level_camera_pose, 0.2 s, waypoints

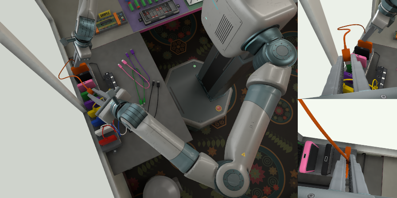R -355 1028 495, -40 90 -18, -41 0 91, 7. L -220 869 286, -67 56 49, 59 0 81, 16. Base. Camera 1226, 0 96 29, 100 0 0
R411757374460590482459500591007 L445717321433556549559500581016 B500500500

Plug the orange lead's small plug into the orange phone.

R411760374462591483459500591000 L445717321433557548558500581000 B500501500
